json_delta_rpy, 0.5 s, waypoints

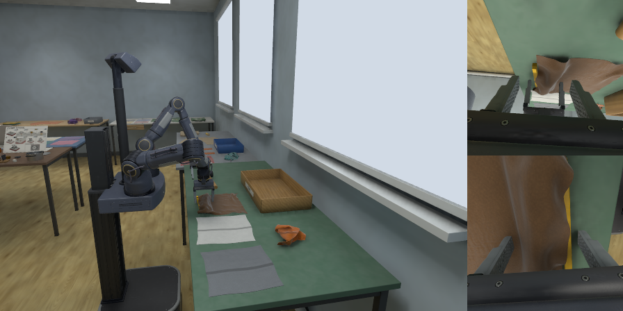R 404 -87 26, -1 0 -100, -100 -2 1, 89. L 390 120 100, 1 -68 -73, 100 2 0, 70. Base. Camera 312 -1622 688, 17 95 -25, 99 -17 0

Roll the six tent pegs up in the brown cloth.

{"right": {"position": {"x": -0.1, "y": 0.1, "z": -8.1}, "rotation": {"roll": 0.0, "pitch": -0.5, "yaw": 0.0}, "grip": 0.77}, "left": {"position": {"x": 0.0, "y": 0.1, "z": 0.0}}}
